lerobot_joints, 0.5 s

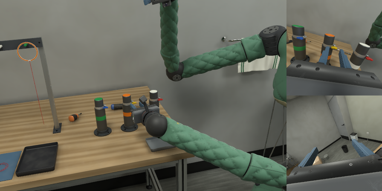R joints 66 30 -17 112 -104 67 16, 774 -135 567, 56 83 -7, 80 -56 -19, 110. L joints 51 12 -43 80 -66 49 -63, 890 -175 130, 4 -100 0, -100 -4 1, 32. Torso joints 557. Camera 1218 855 609, -31 -88 -37, -93 35 -6
{"right_j1.pos": 66.2, "right_j2.pos": 30.0, "right_j3.pos": -17.2, "right_j4.pos": 112.3, "right_j5.pos": -104.0, "right_j6.pos": 66.8, "right_j7.pos": 16.3, "right_grip.pos": 100, "left_j1.pos": 50.6, "left_j2.pos": 12.4, "left_j3.pos": -43.3, "left_j4.pos": 79.9, "left_j5.pos": -66.4, "left_j6.pos": 49.4, "left_j7.pos": -62.6, "left_grip.pos": 29, "t1.pos": 556.9}

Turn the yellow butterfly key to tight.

{"right_j1.pos": 66.2, "right_j2.pos": 29.9, "right_j3.pos": -17.2, "right_j4.pos": 112.3, "right_j5.pos": -104.0, "right_j6.pos": 66.8, "right_j7.pos": 16.3, "right_grip.pos": 100, "left_j1.pos": 50.8, "left_j2.pos": 12.2, "left_j3.pos": -43.5, "left_j4.pos": 79.9, "left_j5.pos": -66.6, "left_j6.pos": 49.2, "left_j7.pos": -62.4, "left_grip.pos": 29, "t1.pos": 556.9}
